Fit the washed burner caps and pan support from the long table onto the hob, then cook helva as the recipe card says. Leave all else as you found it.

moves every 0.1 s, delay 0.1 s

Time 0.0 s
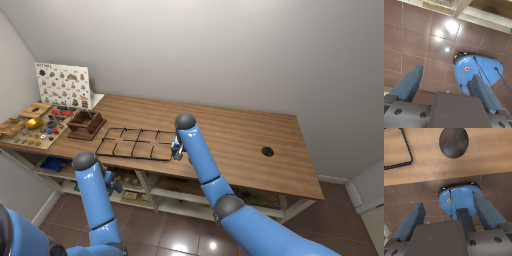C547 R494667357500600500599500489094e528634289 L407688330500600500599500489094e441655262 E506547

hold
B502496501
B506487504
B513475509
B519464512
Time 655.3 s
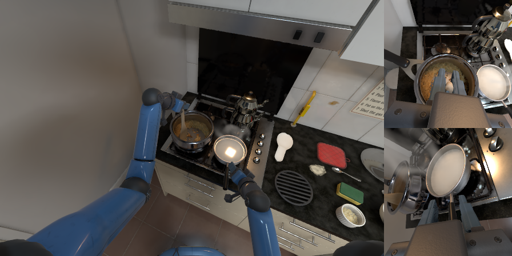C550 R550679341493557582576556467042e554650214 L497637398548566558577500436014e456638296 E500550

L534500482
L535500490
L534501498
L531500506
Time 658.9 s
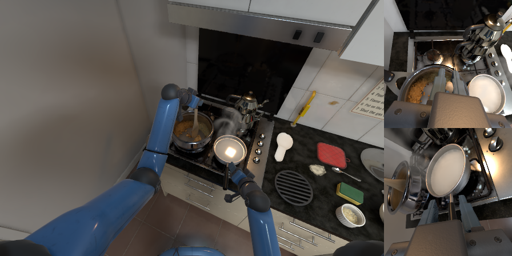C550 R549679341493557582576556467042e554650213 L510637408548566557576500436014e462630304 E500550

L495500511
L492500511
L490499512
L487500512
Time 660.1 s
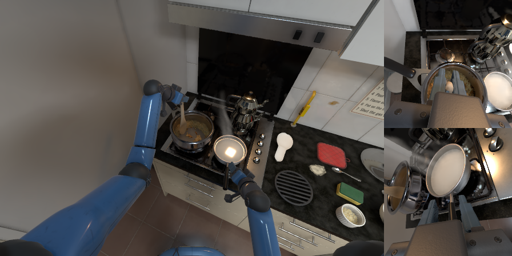C550 R550679341493557582576556467042e554650213 L492637411548566557577500436014e454631305 E500550

L506500472
L515500471
L522500472
L528500477
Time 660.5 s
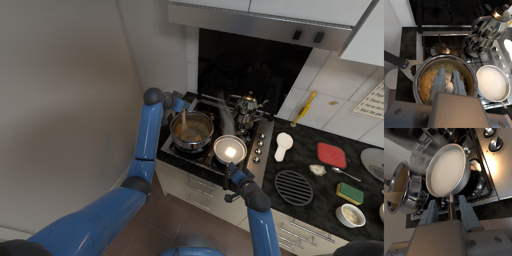C550 R549679341493557582576556467042e554650213 L498637399548566558577500436014e456637296 E500550

L532500482
L533500489
L533500496
L531499505
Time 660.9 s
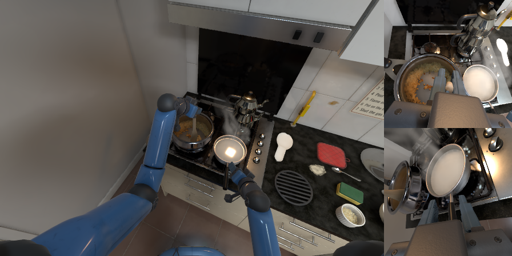C550 R549679341493557582576556467042e554650213 L512638393548567557577500436014e462638294 E500550

L527499512
L520500519
L513500525
L504499530
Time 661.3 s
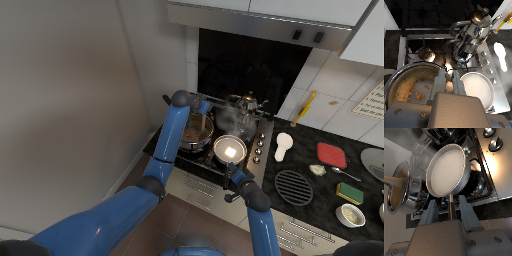C550 R549679341493557582576556467042e554650213 L521638401548567557576500436014e467632300 E500550

L496499532
L486499533
L479499532
L473499528
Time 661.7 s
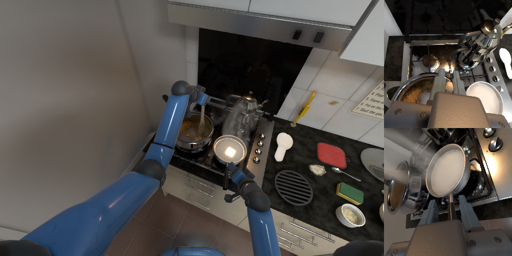C550 R549679341493557582576556467042e554650213 L517638416548567557576500435014e466623309 E500550

L468499523
L465499517
L465499510
L466499502
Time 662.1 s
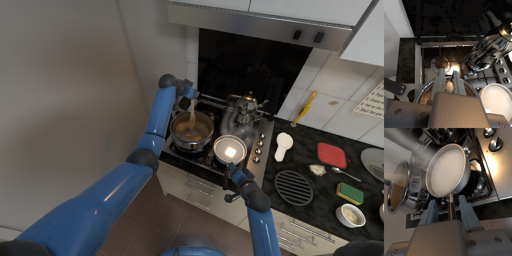C550 R549679341493557582576556467042e554650213 L502637424548566557576500436014e459620314 E500550

L468500494
L474500486
L480500479
L488499474
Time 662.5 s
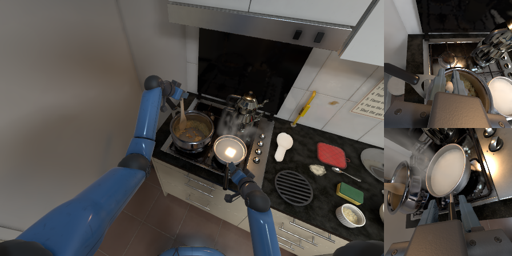C550 R549679341493557582576556467042e554650213 L490637418548566557577500436014e454626310 E500550

L494500472
L498500482
L500500494
hold
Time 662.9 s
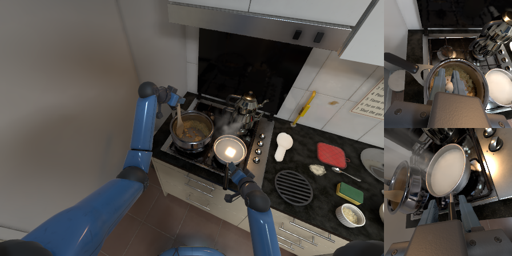C550 R549679341493557582576556467042e554650214 L488637411548566557577500436014e453631305 E500550

hold
hold
hold
hold
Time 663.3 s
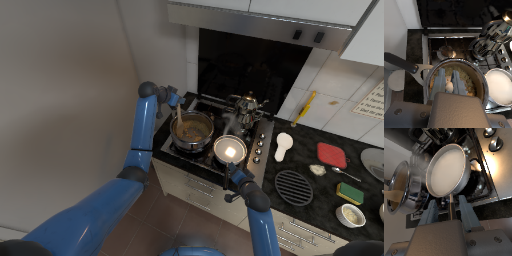C550 R549679341493557582576556467042e554650213 L489638411548566557577500436014e453631304 E500550

hold
hold
hold
hold
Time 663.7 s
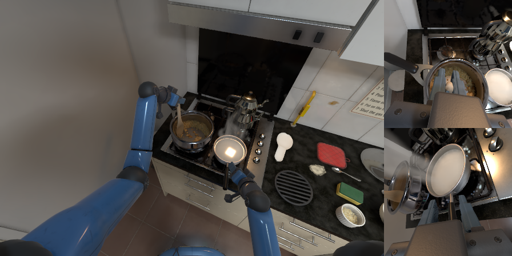C550 R549679341493557582576556467042e554650213 L489637411548566557577500436014e453631305 E500550

hold
hold
hold
hold
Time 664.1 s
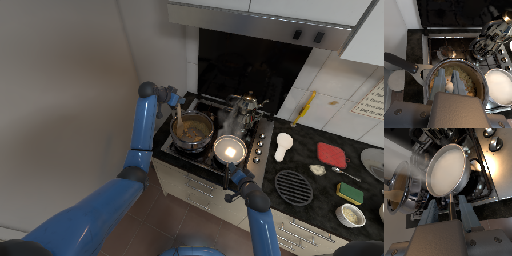C550 R549679341493557582576556467042e554650213 L489637411548566557577500436014e453631305 E500550

hold
L506499485
L513499471500500499500
L520500468
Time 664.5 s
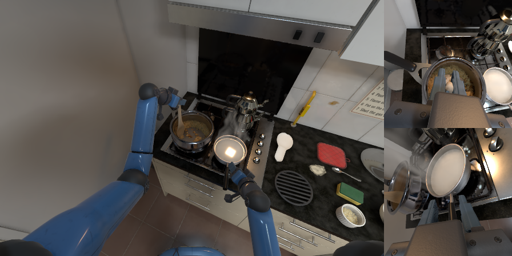C550 R550679341493557582576556467042e554650213 L491637404548566557577500436014e454635300 E500550

L526499470
L532499476500500500500
L535500482
L535500490
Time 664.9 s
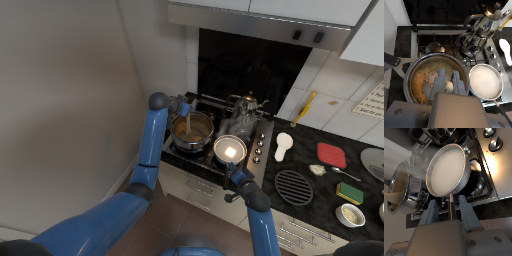C550 R549679341493557582576556467042e554650214 L504637394548566558577500436014e459639294 E500550

L534501498
L531500506
L526499513
L519499520
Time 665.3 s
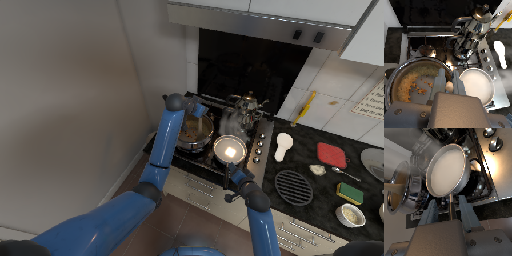C550 R549679341493557582576556467042e554650213 L519637397548566557577500436014e465636296 E500550

L513499525
L504499530
L495499532
L486499533
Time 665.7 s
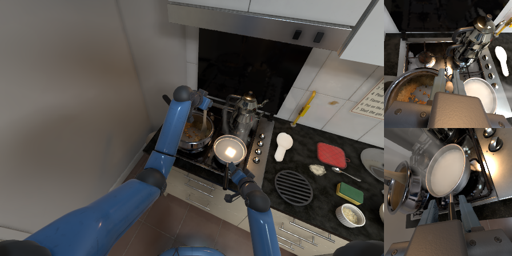C550 R549679341493557582576556467042e554650213 L520637408548566557577500436014e467628305 E500550

L479499531
L472499527
L469499523
L466499516
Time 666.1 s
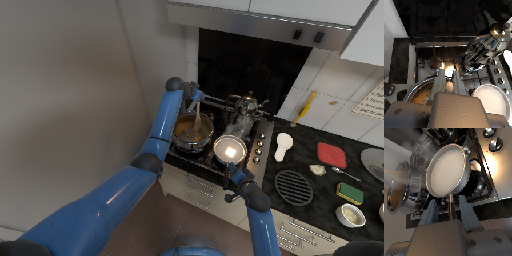C550 R549679341493557582576556467042e554650213 L510637421549566557577500436014e463621313 E500550

L465500509
L468499500
L471499492
L477499485
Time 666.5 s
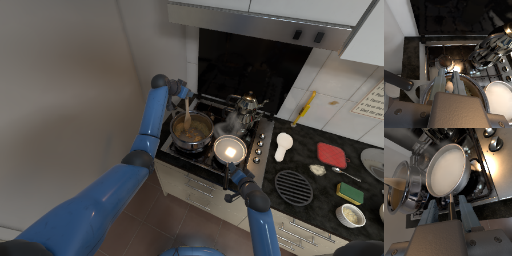C550 R549679341493557582576556467042e554650213 L496637422548566558577500436014e456622312 E500550

L484500479
L492500475
L501500472
L509500472
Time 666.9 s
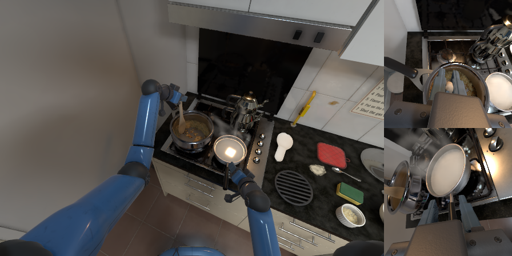C550 R550679341493557582576556467042e554650213 L491637411548566558577500436014e454631305 E500550

L515500474
L520500478
L524500483
L524500490
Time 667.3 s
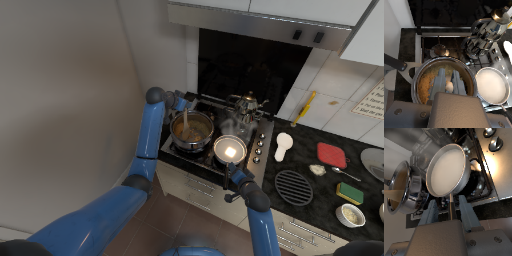C550 R549679341493557582576556467042e554650213 L499637402548566558577500436014e457636299 E500550

L522500495
L519499501
L515499506
L511500508
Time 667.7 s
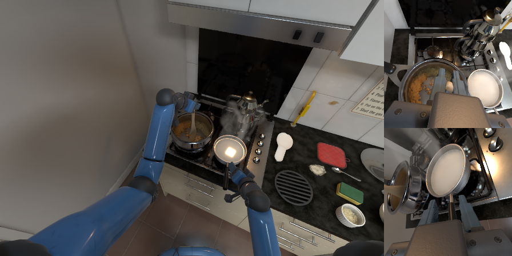C550 R549679341493557582576556467042e554650213 L508637402548566557577500436014e461635299 E500550

L507500510
L504499511
L501499510
L499499510
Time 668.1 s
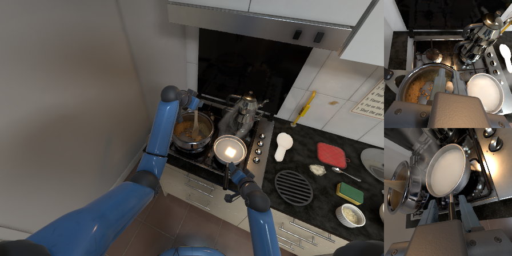C550 R549679341493557582576556467042e554650213 L510637406548566557577500436014e462632302 E500550

L498500510
L497500511
L495499511
L493499512
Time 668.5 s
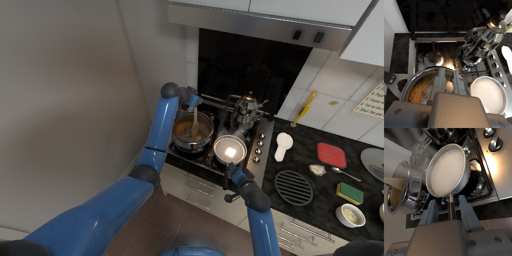C550 R549679341493557582576556467042e554650213 L509637411548566557577500436014e462629305 E500550

L490499512
L487500512
L483500511
L480499507
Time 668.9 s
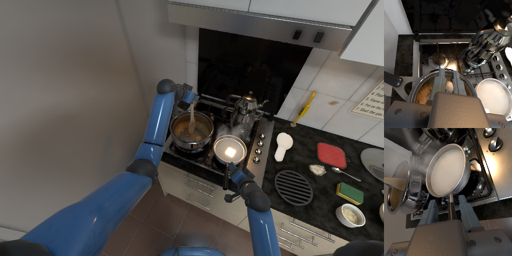C550 R549679341493557582576556467042e554650213 L503637416548566557577500436014e460626309 E500550

L478499503
L479500497
L481500491
L485499484
